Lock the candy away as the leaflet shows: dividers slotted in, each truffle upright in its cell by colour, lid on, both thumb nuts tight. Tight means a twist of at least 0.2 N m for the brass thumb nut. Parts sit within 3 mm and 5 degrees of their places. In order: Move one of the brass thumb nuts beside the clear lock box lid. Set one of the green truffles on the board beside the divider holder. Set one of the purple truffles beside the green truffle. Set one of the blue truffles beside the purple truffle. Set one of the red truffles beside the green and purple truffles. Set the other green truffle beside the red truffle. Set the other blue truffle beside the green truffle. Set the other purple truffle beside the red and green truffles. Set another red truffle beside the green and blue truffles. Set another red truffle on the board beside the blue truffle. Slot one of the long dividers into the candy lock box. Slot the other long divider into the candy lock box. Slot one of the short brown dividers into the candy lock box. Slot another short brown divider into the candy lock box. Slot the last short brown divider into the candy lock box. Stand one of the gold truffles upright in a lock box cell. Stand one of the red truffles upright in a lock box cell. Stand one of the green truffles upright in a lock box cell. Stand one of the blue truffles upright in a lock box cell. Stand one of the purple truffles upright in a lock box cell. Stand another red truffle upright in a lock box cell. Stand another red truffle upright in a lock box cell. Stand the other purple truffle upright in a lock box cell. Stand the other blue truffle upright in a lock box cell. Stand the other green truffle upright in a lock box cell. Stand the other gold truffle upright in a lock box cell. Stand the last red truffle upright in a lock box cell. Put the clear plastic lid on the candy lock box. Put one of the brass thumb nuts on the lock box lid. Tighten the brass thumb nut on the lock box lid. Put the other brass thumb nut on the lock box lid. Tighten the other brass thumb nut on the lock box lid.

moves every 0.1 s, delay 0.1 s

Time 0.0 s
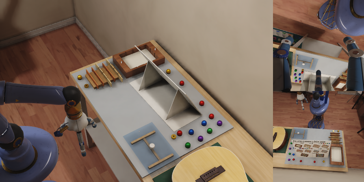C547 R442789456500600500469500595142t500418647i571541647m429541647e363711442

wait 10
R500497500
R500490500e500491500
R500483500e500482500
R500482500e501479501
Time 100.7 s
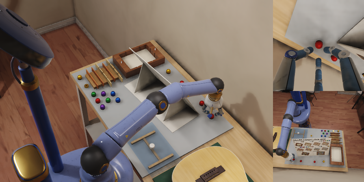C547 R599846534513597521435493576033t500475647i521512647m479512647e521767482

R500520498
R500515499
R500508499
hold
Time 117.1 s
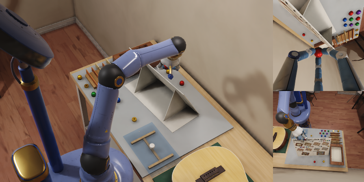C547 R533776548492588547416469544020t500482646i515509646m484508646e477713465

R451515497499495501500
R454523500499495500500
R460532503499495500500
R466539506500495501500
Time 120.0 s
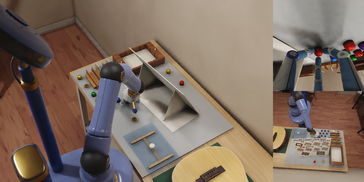C547 R489852560480587544408468521027t500478646i518511646m482510646e477732489

Ri504502500
hold
R500499500i501500500
Rm500501500
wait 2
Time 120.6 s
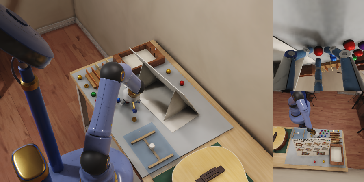C547 R489852560480587544408468521036t500474647i523513646m478513647e477732489

R502487496499501500500t500505500i496497500m504498500
R504476489498503500500i491495500
R508474477496508501500t500505500i496498500m504497500e487478482
R513478467494514502500t500505500i496497500m504497500e485478479
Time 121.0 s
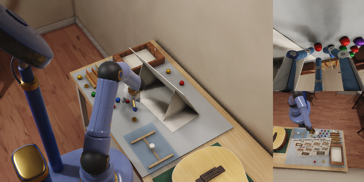C547 R491844555482589543409468528026t500479647i517510647m481511647e474725483

R515482460493516502500t500505500i497498500m504497500
R517486455492516501500t500501499i497498499m502499499
R518489453492516501500t500505498i492496497m507496497
R517490454492517502500t500501500i499499500m501499500
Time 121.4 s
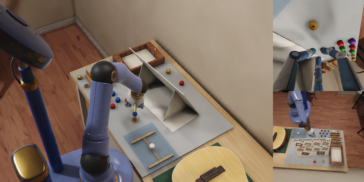C547 R498837536490592537420470552018t500483646i514508646m485508646e470716473

R518489454491517502500t500505499i495497498m505497498e490486481
R518490454491517502500t500506498i493496497m507496497e490488483
R518490454491517501500t500499501i502501501m499501501e492489482
R518490454491518501500i504503502e494490482
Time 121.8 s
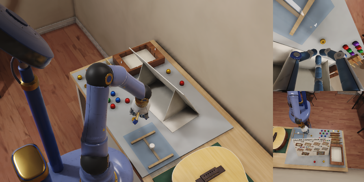C547 R505833518495595530435475572006t500488644i509505644m490505644e468712466

R518490455491517502500t500495502e495492483
R518490455491517502500e496493484
R518490454491518501500e496494484
R518490454491517501500e497495486
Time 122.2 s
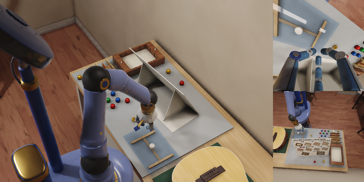C547 R513828498500598519457483589016t500484647i514508646m486508646e466707457

R519489454491517502500e499496488
R518490455491517502500e500497491
R517490457492517501500e500498494
R516491461492515501500
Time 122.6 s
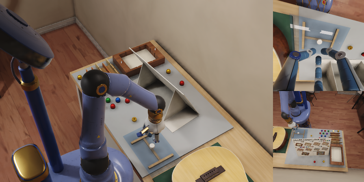C547 R521823478501600508482492598017t500483647i514508646m486508646e466705450

R513493470494511501500
R509496481496507500500
R504498490497504500500
hold
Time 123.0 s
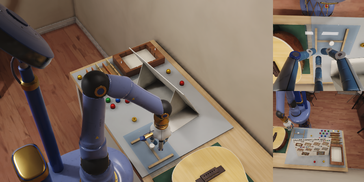C547 R526820467500600501496499600017t500483647i514508646m486508646e466705448

hold
hold
hold
B499502499
B498504498
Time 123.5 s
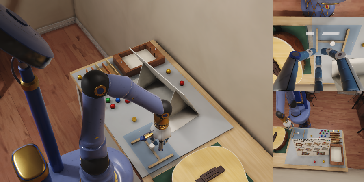C547 R526820466500600500497500600017t500483647i514508646m486508646e466705449

B498505498
B497507497
B496509495
B496511494
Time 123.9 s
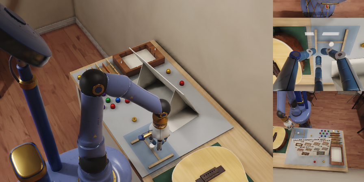C547 R524820468500600500498500600017t500483647i514508646m486508646e464705451

B495513494
B494515493
B493517492
B492518492
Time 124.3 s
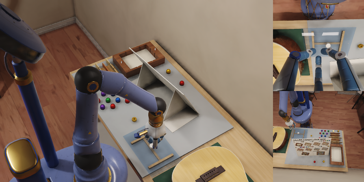C547 R520820470500600500500500600017t500483647i514508646m486508646e460705454

B492520491
B492522490
B491524489
B490525488
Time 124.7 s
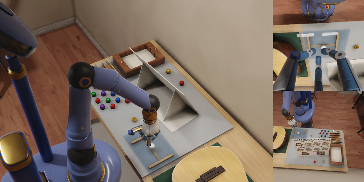C547 R513820474500600500503500600017t500483647i514508646m486508646e452705461

B489526487
B489528487
B488530486
B487531485
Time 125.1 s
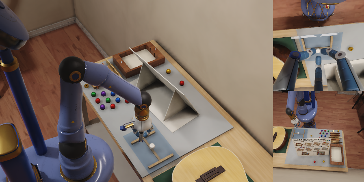C547 R505820479500600500507500600017t500483647i514508646m486508646e445705466

B487532485
B487534484
B486535483
B486536483
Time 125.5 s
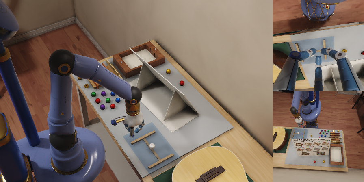C547 R494820486500600500512500599017t500483647i514508646m486508646e432705478

B485537483
B485538482
B484539481
B484540481
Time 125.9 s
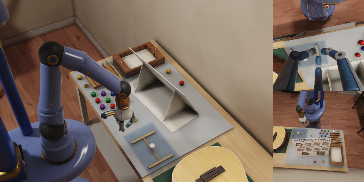C547 R485820493500600500517500599017t500483647i514508646m486508646e424705487

B484542480
B484542480
B483542480
B483542480
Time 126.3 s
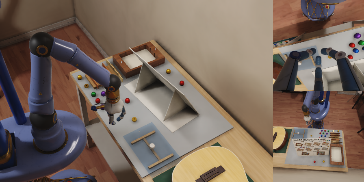C547 R474820503500600500523500597017t500483647i514508646m486508646e413705500

B483544480
B483545479
B483544479
B482544479
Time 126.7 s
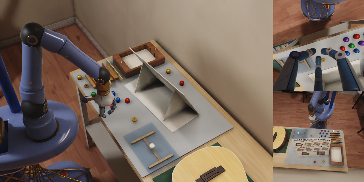C547 R462820514500600500529500596017t500483647i514508646m486508646e401705515

B482545479
B482545479
B482545479
B483545479
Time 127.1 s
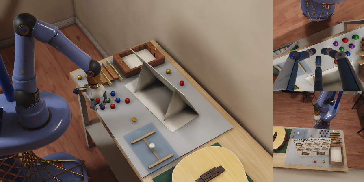C547 R451820526500600500536500593017t500483647i514508646m486508646e391705531

B483545479
B482545479
B482544479
B483544479
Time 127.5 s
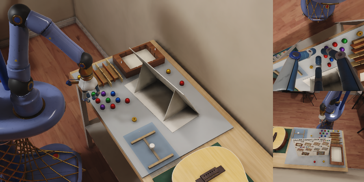C547 R441820538500600500542500591017t500483647i514508646m486508646e381705547

B483544479
B483543479
B483543480
B484542481
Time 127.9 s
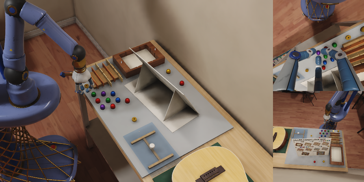C547 R433820551500600500547500588017t500483647i514508646m486508646e373705564

B484541481
B484540481
B484539481
B485538482
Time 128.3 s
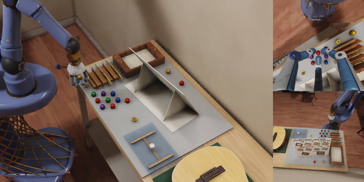C547 R425820563500600500553500585017t500483647i514508646m486508646e366705580

B486537483
B486536483
B486535483
B486534484
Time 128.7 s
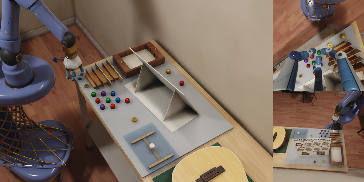C547 R418820576500600500558500582017t500483647i514508646m486508646e360705599

B487533485
B488531485
B488530485
B488528486
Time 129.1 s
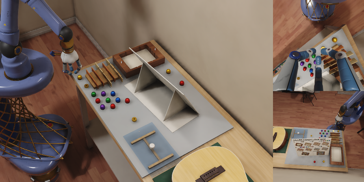C547 R414820586500600500561500579017t500483647i514508646m486508646e357705608

B489527488
B490525489
B491524489
B491522489
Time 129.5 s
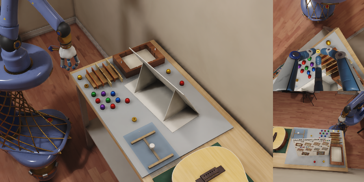C547 R410820595500600500564500577017t500483647i514508646m486508646e354705622

B492520490
B492518491
B493517492
B494515493
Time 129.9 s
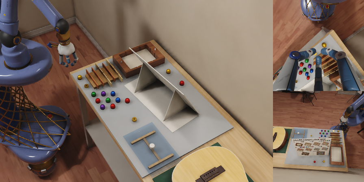C547 R408820601500600500566500575017t500483647i514508646m486508646e352705630

B495513494
B495512495
B496510495
B497508496
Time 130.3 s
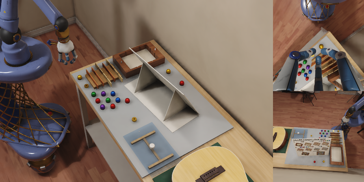C547 R406820605500600500567500574017t500483647i514508646m486508646e352705634

B498506497
B498504498
hold
B500502499
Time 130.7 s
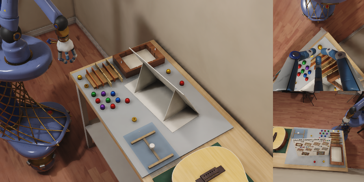C547 R406820607500600500568500573017t500483647i514508646m486508646e351705637

B501506495
B503512489
B504518483
B506523477
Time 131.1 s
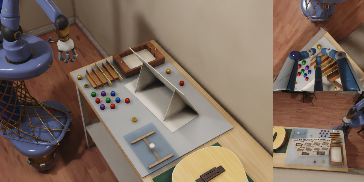C547 R407820608500600500570500572017t500483647i514508646m486508646e352705639

B507529472
B508535467
B510540462
B511544459
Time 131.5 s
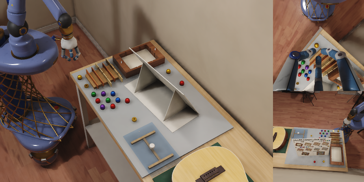C547 R411820613500600500576500565017t500483647i514508646m486508646e359705647

B512548455
B513551451
B514554448
B515556447
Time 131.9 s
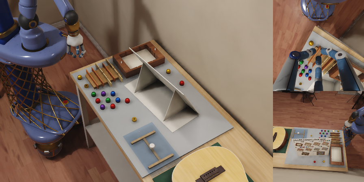C547 R419820619500600500585500553017t500483647i514508646m486508646e372705660

B516558446
B515558445
B515559444
B515558446
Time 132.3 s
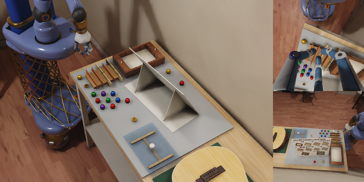C547 R430820625500600500593500536017t500483647i514508646m486508646e394705676

B515556447
B514554448
B513552451
B513549455
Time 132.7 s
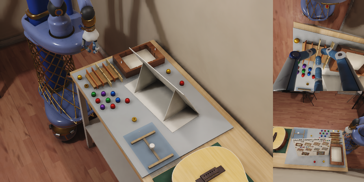C547 R441820629500600500598500521017t500483647i514508646m486508646e413705685

B512545458
B510539462
B508535466
B507530472
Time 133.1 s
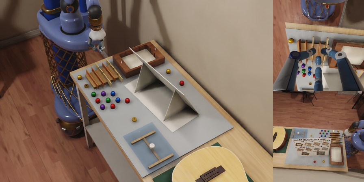C547 R449820630500600500600500509017t500483647i514508646m486508646e428705689

B506526477
B504519482
B503512488
B502506494
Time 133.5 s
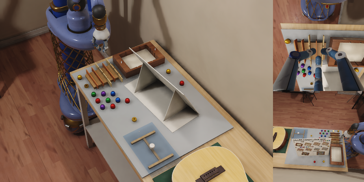C547 R453820631500600500600500504017t500483647i514508646m486508646e434705691

hold
hold
hold
hold
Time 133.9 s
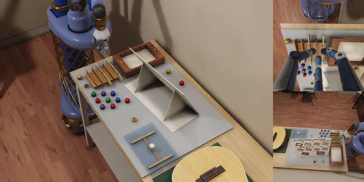C547 R453820631500600500600500503017t500483647i514508646m486508646e436705691

R501498499500505500500
R502497499500510500500
R503499498500514500500
R503501497500517500500
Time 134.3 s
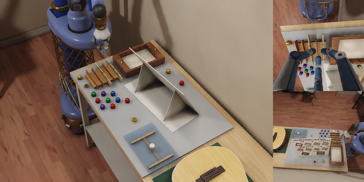C547 R454820630500600500599500490017t500483647i514508646m486508646e437705691

R504503496500519500500
R505505496500519500500
R506507496500519500500e522509500
R507508495500519500500e523510499
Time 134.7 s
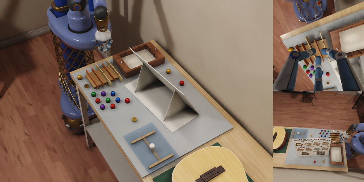C547 R455821629500600500594500465017t500483647i514508646m486508646e443707691

R508509494500519500500e522510497
R508510493500518499500e521511495
R509512493500518499500
R510513492500519500500
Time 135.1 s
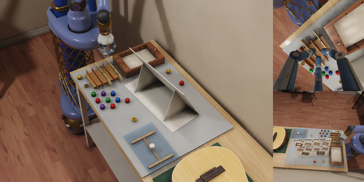C547 R460827626500600500577500437017t500483647i514508646m486508646e455713690

R510514491500519500500
R510514492500519500500
R510513493500519499500
R509512494500519499500
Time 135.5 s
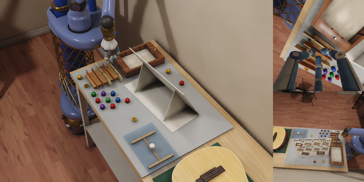C547 R464833622500600500555501417017t500483647i514508646m486508646e465720686

R507511494499519500500e517515498
R506510495499518500500
R506508496500518500500
R504507496500519500500
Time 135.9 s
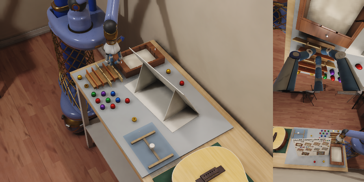C547 R467837620500600500533500405017t500483647i514508646m486508646e470725686

R503505497500518499500
R502503499500516499500
R501503499500512500500
R501502499500507500500e506506502
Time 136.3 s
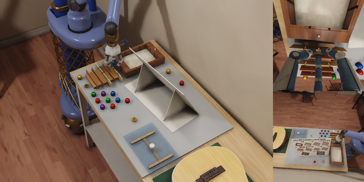C547 R468840619500600500505500400017t500483647i514508646m486508646e474729685

R501501500500503500500
R500500500500501500500
hold
hold
hold
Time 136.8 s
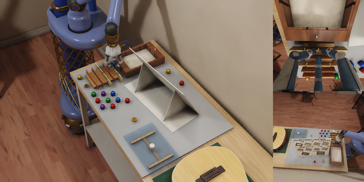C547 R468840619500600500502500400017t500483647i514508646m486508646e475730685

R499508501
R499517501
R499517500
R500512500
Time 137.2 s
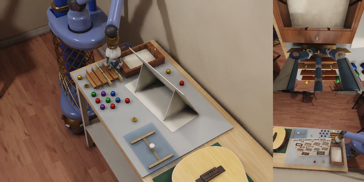C547 R468845619500600500502500400017t500483647i514508646m486508646e476732684

R500506501
R500502500
hold
hold
Rt500503500i498499500m502499500
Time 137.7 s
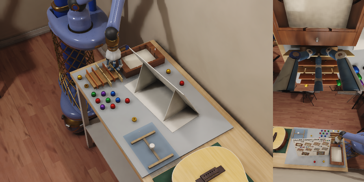C547 R468847619500600500502500400017t500483647i514508646m486508646e477733682

Rt500505500i496497500m504498500
hold
Rt500505500i496497500m504498500
Rt500505500i496498500m504498500
Rt500505500i496498500m500499500
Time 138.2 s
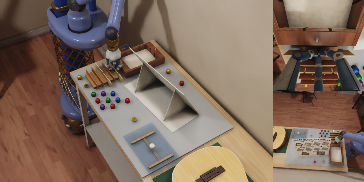C547 R468847619500600500502500400008t500488647i510506647m489506647e477733682

Rt500505500i495498500
Rt500505498i494497497m507496497
Rt500513492i483490488m520489488
Rt500522485i474485477m530483477
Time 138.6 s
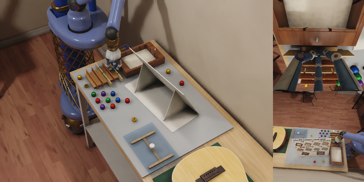C547 R468847619500600500502500400003t500493647i507504647m489506647e477733682

Rt500524482i471484473m532481472
Rt500523483i472484474
Rm531481473
Ri473484475
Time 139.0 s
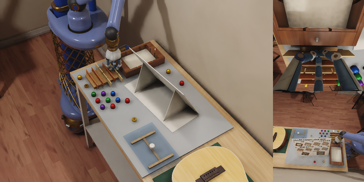C547 R468847619500600500502500400000t500494645i505503645m491506646e477733682

hold
R500498500
R500489500
R499479500
R499479500
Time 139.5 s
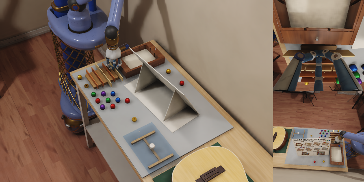C547 R468842619500600500502500400000t500494645i505502645m491506646e475731684

R500484500
R500492500
hold
hold
